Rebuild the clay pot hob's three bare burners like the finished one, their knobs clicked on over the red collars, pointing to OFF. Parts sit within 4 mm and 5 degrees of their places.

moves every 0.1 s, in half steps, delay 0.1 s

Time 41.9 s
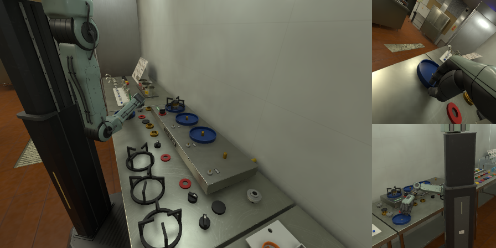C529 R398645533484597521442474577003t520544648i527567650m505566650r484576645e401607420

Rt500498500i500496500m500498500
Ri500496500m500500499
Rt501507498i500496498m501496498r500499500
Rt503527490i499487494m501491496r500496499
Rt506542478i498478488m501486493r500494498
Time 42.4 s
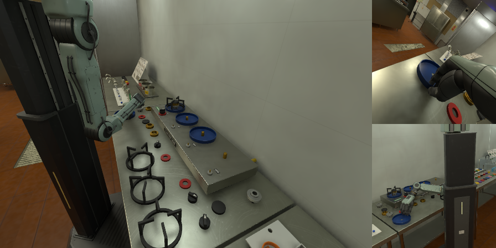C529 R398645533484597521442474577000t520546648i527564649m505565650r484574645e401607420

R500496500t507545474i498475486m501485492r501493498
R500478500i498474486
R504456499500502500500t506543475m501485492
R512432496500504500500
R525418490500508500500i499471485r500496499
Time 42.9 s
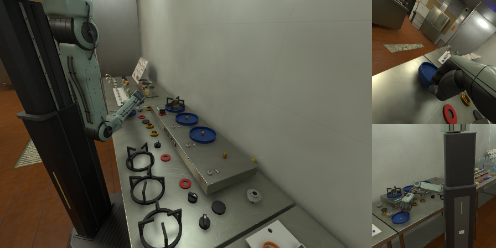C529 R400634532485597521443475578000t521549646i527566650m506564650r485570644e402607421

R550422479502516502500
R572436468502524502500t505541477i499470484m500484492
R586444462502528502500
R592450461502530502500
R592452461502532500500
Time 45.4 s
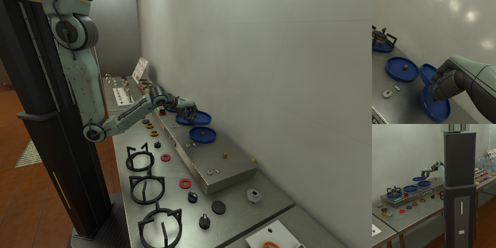C529 R509606454528593522575464556000t521549647i527566650m502563650r484568644e399607421

R554514406499534496500
R551514404499534496500
R549514402499534496500
R545516401499532496500t503540477i498469483m504485491
R543516403499530496500
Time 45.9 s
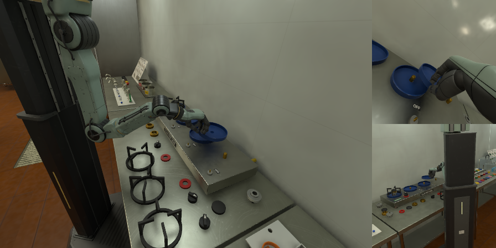C529 R523611427535593513588462531000t521549647i527566650m503563650r484569644e403607421

R540514410499528496500
R535514418499526496500
R526518438497520496500
R517522459497512496500
R509518477498508498500
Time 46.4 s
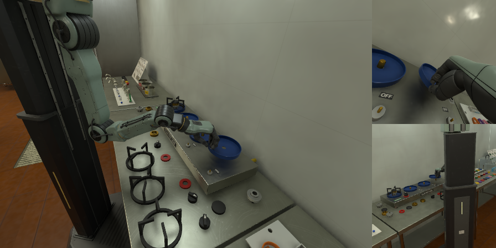C529 R532615408539592506591461513000t521549647i527566650m504564650r484569644e406606419

R505512489t502539478m502484490r500498500
hold
R500502500500500498500
R500500500
hold
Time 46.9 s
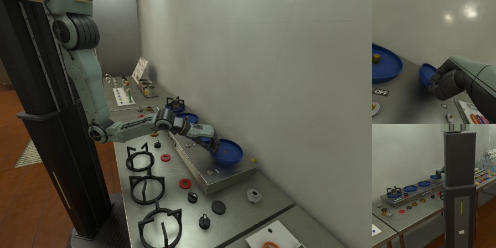C529 R532617406539592505591461511000t521549647i527566650m505564650r484569645e406606419

R500498500500500498500
R500498500
R500498500500500498500
R500500502497500496500
R499504504493500493500
R499506504493500493500
R499506504493500493500
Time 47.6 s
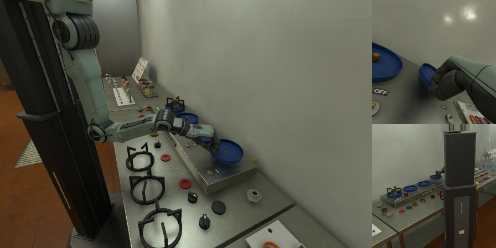C529 R533618407542591502590458513000t521549647i527566650m505564650r484569645e404607420

R498508502
R498514502t501539478i499468482r500497499
R500520500
R500522500
R500520500
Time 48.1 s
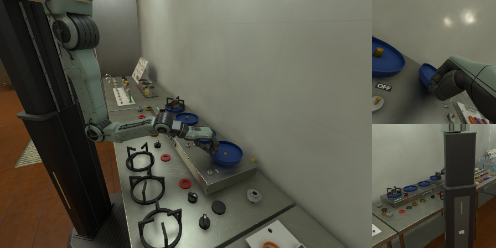C529 R533623407544590500589457514000t521549647i527566650m505564650r484569645e401607421

R498516500
R500512500
R500510500t500538479
R500506500
hold
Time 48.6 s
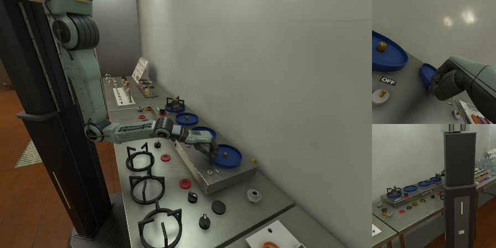C529 R533626407544590500589457514000t521549647i527566650m505564650r484569645e401607421

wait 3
R500500500500500500500t499530486i499475488m501487493
R500502500t499510496i500491497m500496498r500499500
Rt500500499i499500500m501500500r500501500
Rt500499500i499500500m501501500
Ri500500499r500501500
Ri500500499m500501499r500501500
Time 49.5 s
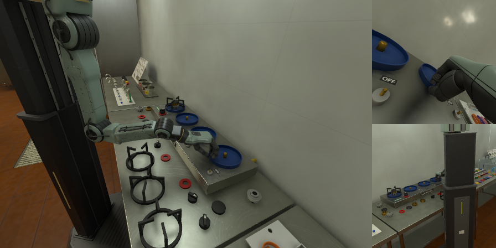C529 R533627407544590500589457514001t521547647i526568650m505566651r484570645e401607421

Rt500497500i500502499m500502499r500503500
Rt499492501i500506500m500508499r500508500
Rt499489501i501506499m500509499r500506500
R500498500t499488502i501503500m500505500r500503500
R500488500t499488503r500499500
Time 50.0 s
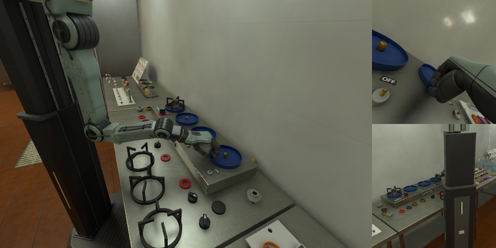C529 R533626407544590500589457514013t520542647i527574649m505575649r484577645e401607421

R501474496t499489503i500499501r500498500
R512464486t499494502m500499500r500497500
R523462477t500503500
R525470476t501507499
R520484481
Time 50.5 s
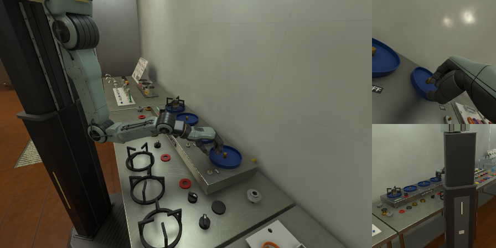C529 R537618403544590500589457514017t520537649i527574650m505574650r484574645e408606419

R509494489
R501498496t500501500
hold
hold
hold
Rt499495501i500508502m500503501
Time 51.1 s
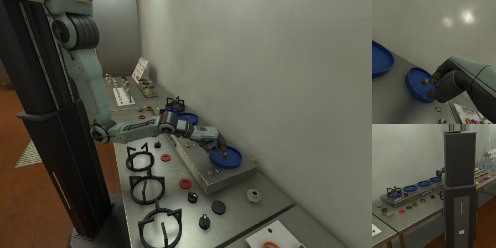C529 R538617402544590500589457514016t520539649i527574650m505573650r484574645e409606418

Rt499479503i501524503m500516503r501488491
Rt499462502i503540501m501534503r502474470
Rt500458498i503540497m503541500r502477451
Rt501470495i502526495m503534497r502489453
Rr501500474
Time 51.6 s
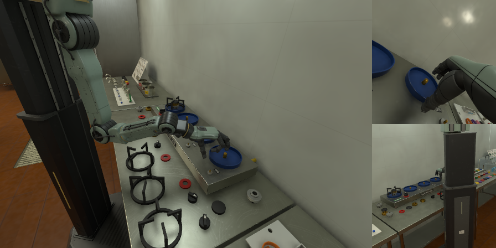C529 R538617402544590500589457514113t520490648i530622650m508622651r487547589e409606418

Ri500503499r501500489
Rr500501494
Rr500501495
hold
hold
hold
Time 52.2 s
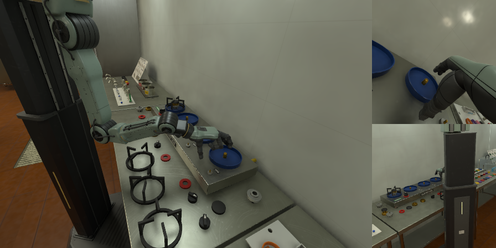C529 R538617402544590500589457514115t520487647i530624650m508626650r487548580e409606418

R512492488501502504500t500509501i500497500m500497500
R527484474499506508500t500512501i500494500m500494500
R543486458500508514500t500513501i500492500m500491500
R555492446500510518500t500511500i501492499m500490500
R562502437501512520500i501492499m500489500
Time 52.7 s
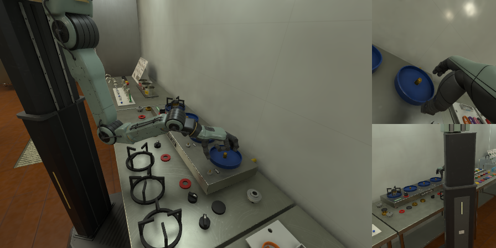C529 R546615393534594498594466508093t520502649i530613650m508616650r487548580e424604413

R565510432501512522500t500507500i500491500m500489500
R567516430501512522500t500506500i500496500m500490500
R567520432503512520500i500495500m500495500
R564526437503510520500t500502500i500500499m500500499
R558528439502508518500t500510500i500495500m500496499r500500498
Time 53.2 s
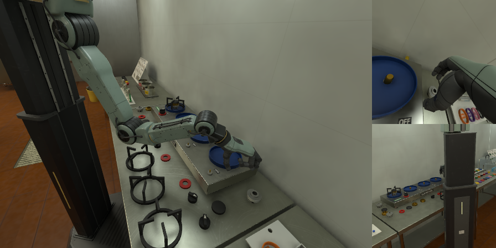C529 R564620374514599498599486498074t520510648i531604650m508604650r487548580e449593402

R553530444502508516500t499500500i500498500m500498500r499500500
R547534449500508514500
R537534461499506510500r500500501
R525532474501504506500t500498500
R514526486500502502500
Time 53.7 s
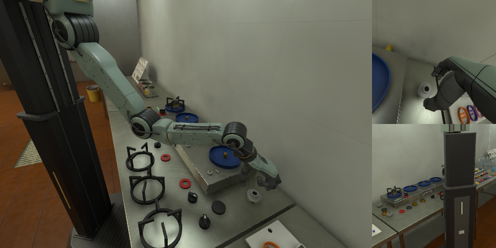C529 R575629362500600500600500492072t519511648i531602650m508602650r486548580e465580393

R507516495
R502508500
R500504500
R500502500500500500500
hold
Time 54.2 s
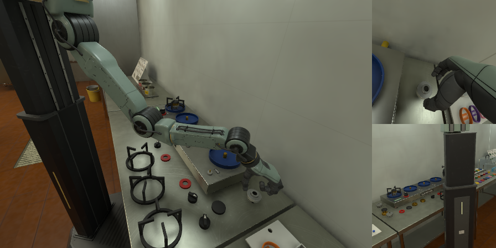C529 R576632361500600500600500491072t519511648i531602650m508602650r487548580e466579393

hold
R501512506
R499526510
R499534508
R501536504t500502500i500498500m500498500
R500530502t500506500i500495500m500495500
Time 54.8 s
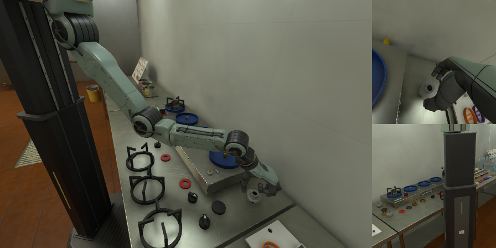C529 R576637363500600500600500491072t519511648i531602650m508602650r487548580e466579394

R500522502i500495500
R500514500t500505500i500495500m500495500
R500508500t500504500i500495500m500495500
Rt500504500i500495500m500495500
Rt500504500i500495500m500495500
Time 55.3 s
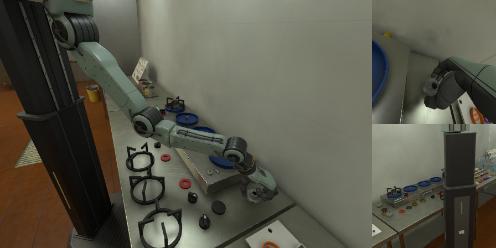C529 R576642363500600500600500491055t519518648i531593650m508593650r487548580e466579394

Rt500499500i500495500m500495500
Ri500495500m500495500
Rt500505500i500499500m500499500
Rt501519497i499495499m500495498r500501497
Rt502530494i499490498m500490497r500500496
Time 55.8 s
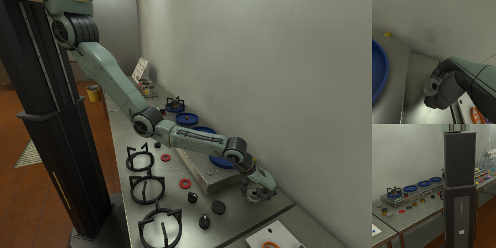C529 R576642363500600500600500491051t519519649i531589650m508589650r487548580e466579394

Rt503530493i499486497m500487496
Rt503530493i498483497m500484496r500500497
Rr500500497
R500496500t502530493i498484497r500500497
R498480502t502531493r500501497
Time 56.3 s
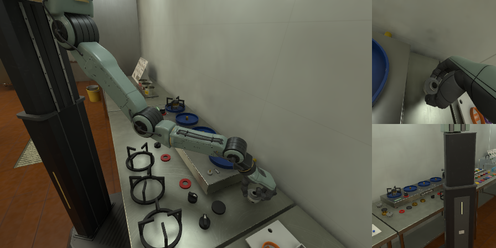C529 R576642363500600500600500491047t520522648i531588650m508588650r487549574e466579394

R497458506r500501497
R491438519
R482424533r500501497
R474420548
R470422559500502502500
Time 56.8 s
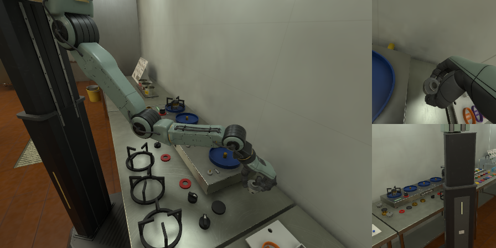C529 R573627368501600500600499491047t520522649i531589650m508588650r486550569e462584398

R463434570r500501499
R458446578
R454464587
R454476589
R455484583
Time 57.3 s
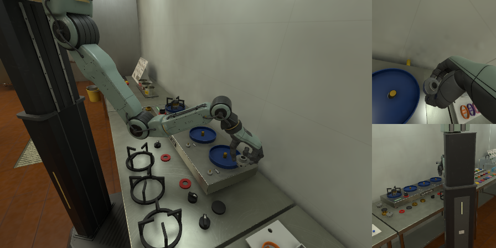C529 R562613389501600500600499490047t520522649i531589650m508588650r486551568e454591408

R460488574500498502500
R470500559
R479508541
R487512524
R493508511
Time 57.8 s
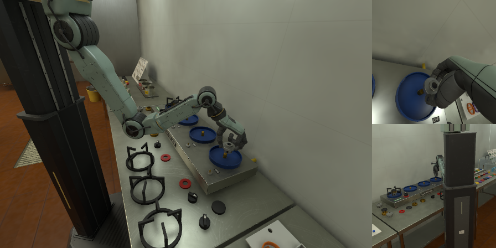C529 R553612406501600499600499491047t520522649i531589650m508588650r486551568e447596414

R499506504
hold
R500500500
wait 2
R500504498
R500510498
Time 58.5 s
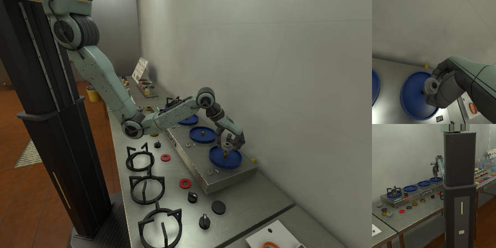C529 R553613406500600500600500491047t520522649i531589650m508588650r486551568e447596415

R500514500
R500516500
R500522500
R498526500
R498522500
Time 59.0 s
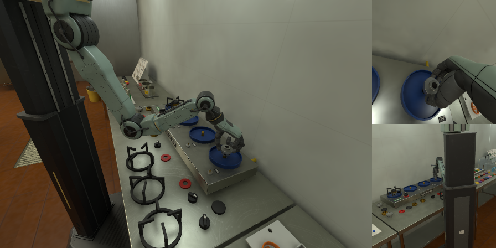C529 R553618406500600500600500491047t520522649i531588650m508588650r486551568e444597415

R500520500
R500516500
R500512500
hold
R500504500
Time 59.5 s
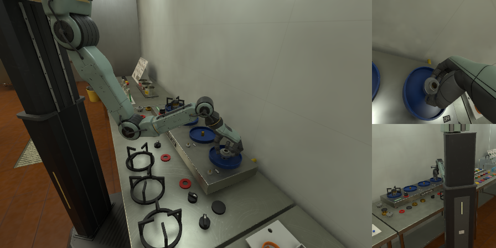C529 R553623406500600500600500491047t520522649i531588650m508588650r486551568e443598415

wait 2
Rt501516498i499492499m500493498
R500502500t501500500i500499500m500499500
Rt500499500i500501500m500501500
hold
Rt500501500i500501500m500501500
Rt500500499i500501500m500501500
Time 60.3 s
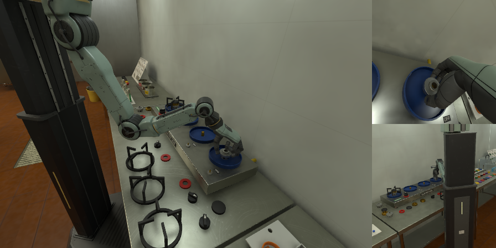C529 R553623406500600500600500491052t520519648i531591650m508590650r486551568e443598415

Rt500496500i500505500m500505500r500500501
Rt500495500i500506500m500507500r500498505
Rt500497500i500504500m500505500r500497508
R500496500t500501500i500501500m500501500r500498508
R498478502t500498500i500503500m500503500r500499506
R493460509500498500500t500495500i500506500m500506500
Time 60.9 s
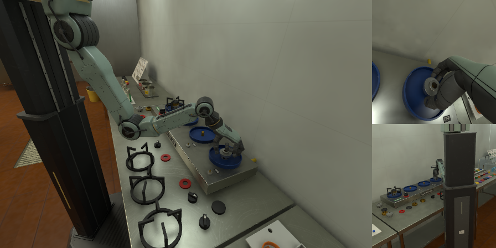C529 R552620406500600500600500491063t520515649i531598650m508598650r487548578e443597415

R476452528500494500500r500500502
R456456548500488500500
R441472569500484502500
R432488580500482502500
R429498583500480502500
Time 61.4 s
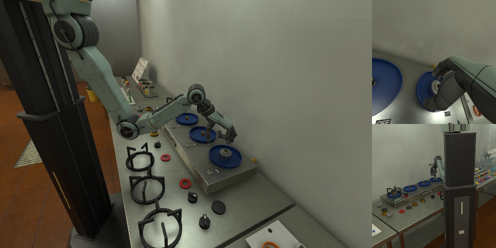C529 R540612421501600500600499502071t519511648i531602650m508602650r487548579e437600419

R429502583500478502500
R429502583500478502500
R427502585500476502500
R429502585502474502500
R429504585502474502500
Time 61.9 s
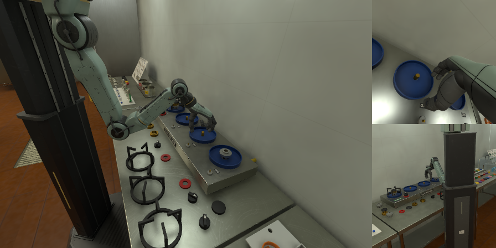C529 R521612444501600499597499524071t519511648i531602650m508602650r487548579e423604423

R427504585500472502500
R427502583500472502500
R429502585502470502500
R429502585502470502500
R427502585502468502500
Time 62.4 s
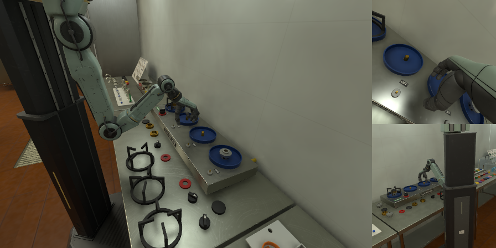C529 R501612467501600499587500549071t519511648i531602650m508602650r487548579e412606424

R429502583502468502500
R429502583500468502500
R427502585500468502500
R427502585502466502500
R429502585502466502500
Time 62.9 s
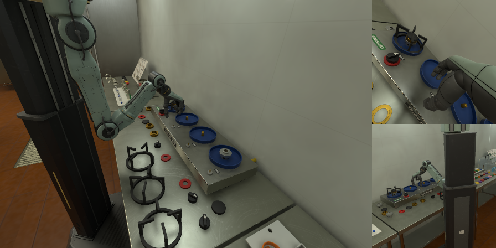C529 R479612492501600499566500575071t519511648i531602650m508602650r487548579e407606425

R429502585502466502500
R429502585502468502500
R429502585502468502500
R429502585502468502500
R427506585500470502500
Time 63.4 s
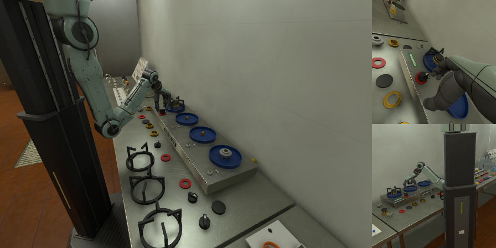C529 R462613513501600500543500590071t519511648i531602650m508602650r487548579e409606430

R429510583500470502500
R429518583502472502500
R429522583502472502500
R431526582502474502500
R431526582502476502500
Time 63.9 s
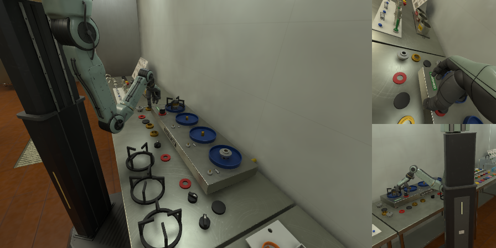C529 R442617535500600499518501598071t519511648i531602650m508602650r487548579e410605439

R431528582502476502500
R431526582502478500500
R431526582502478500500
R430526580502480502500
R435524574502482502500
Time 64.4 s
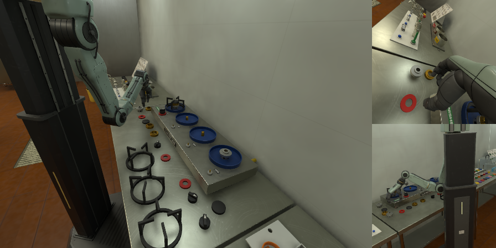C529 R421625560500600499496501600071t519511648i531602650m508602650r487548579e409601452

R443524567502484502500
R457524550502488502500
R470524534502492500500
R484520518
R493512509
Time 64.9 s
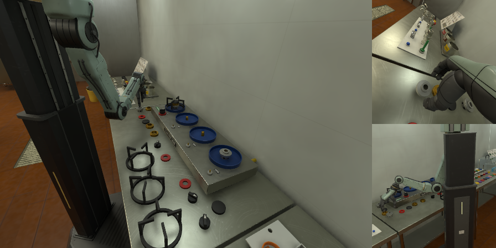C529 R413631570500600499488501599071t519511648i531602650m508602650r487548579e408599460

R498506502
hold
hold
R500500500
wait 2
R496512501
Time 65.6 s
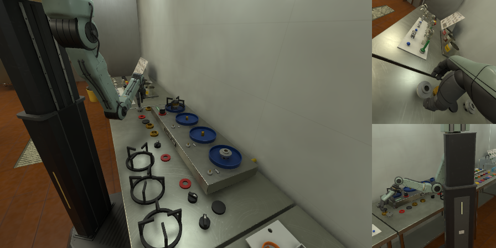C529 R412632570500600500488500599071t519511648i531602650m508602650r487548579e408599460

R492526499
R492534499
R494534499t500504500i500499500m500498500
R498530498t500507500i500495500m500495500
R500522500m500495500
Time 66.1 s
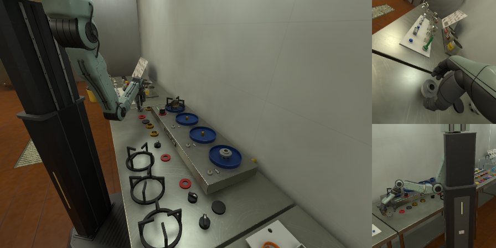C529 R411640570500600500488500599066t520514648i531600650m508600650r487548579e407600458

R500514500t500505500i500495500m500495500
R500508500t500504500i500495500m500495500
R500506498i500495500m500495500
Rt500503500i500495500m500495500
Rt500503500i500494500m500495500
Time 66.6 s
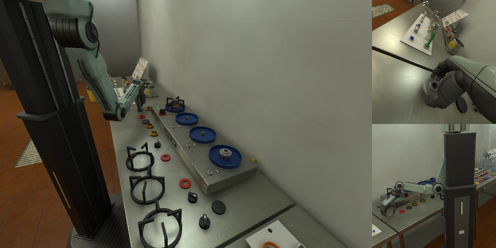C529 R411642570500600500488500599052t520520648i531592650m508592650r487548579e407600457

R500498500t500503500i499500500m500495500
Rt500504499i499497499m500498499
Rt501517498i499492499m500493498r500501497
Rt502527494i499486497m499488496r500500496
Rt502530493i499485497m499486496
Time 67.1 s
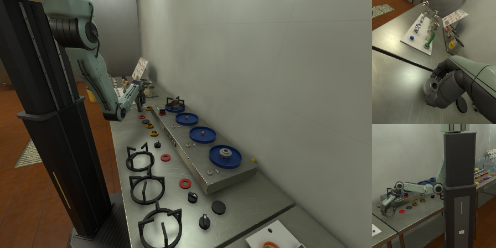C529 R411642570500600500488500599047t520523648i531590650m508589650r486549577e407600457

Rt502531492i498483496m499484495r500500497
Ri498484497r500500497
Rr500500497
Rr500501497
Rm501484495r500501497
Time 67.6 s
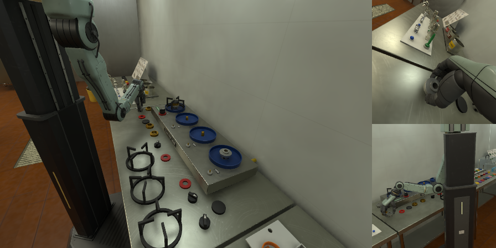C529 R411642570500600500488500599046t520523648i531588650m507589650r487549572e407600457

hold
R500498500r500501497
hold
hold
R502478498r500501499
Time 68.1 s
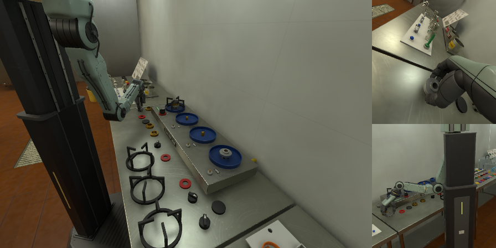C529 R411642570500600500488500599046t520523648i532588650m508589650r486550568e407600457

R507456495
R524442483500504502500
R542436470500508502500
R557434460500512500500
R566436452500514500500
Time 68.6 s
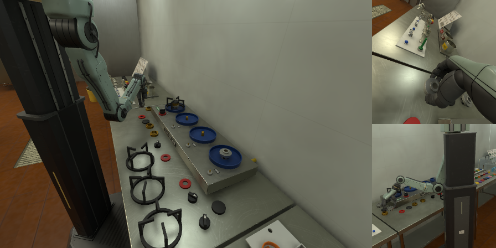C529 R421625563500600501495499600046t520523648i532588650m508589650r486551567e409600456

R573442447498516500500
R577448445498518500500
R579454445498518500500
R581460442498518498500
R583462442498520498500
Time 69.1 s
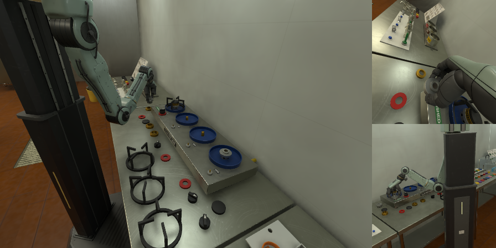C529 R443612548500600501511499599046t520523648i532588650m508589650r486551567e414601451

R583462442498520500500
R583462442498522500500
R583462442498522500500
R583462442498522498500
R585464442498522498500
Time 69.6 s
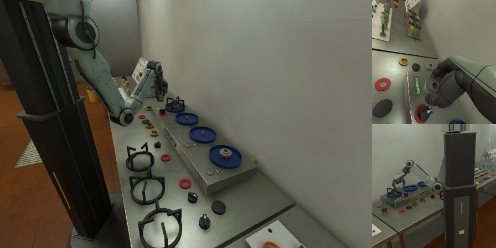C529 R465602532499600501531500595046t520523648i532588650m508589650r486551567e421601449

R587476440498522498500
R587492440498524500500
R587508440500524500500
R585520440500522498500
R585528440498522498500
